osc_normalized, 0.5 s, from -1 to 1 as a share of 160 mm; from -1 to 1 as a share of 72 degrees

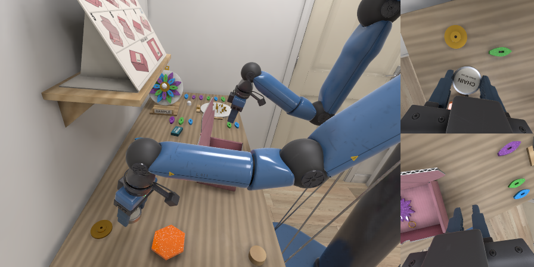R 463 -240 146, 19 -13 -97, -7 -99 12, 21. L 685 283 88, 27 -8 -96, -26 -96 0, 52. Base. Camera 466 616 576, 13 -84 -53, -98 -20 7

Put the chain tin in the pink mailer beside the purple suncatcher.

[0.000, 0.000, 0.000, 0.000, 0.000, 0.000, 0.56, -0.001, 0.003, 0.009, 0.000, 0.000, 0.000, 0.00, 0.000, 0.000, 0.000]
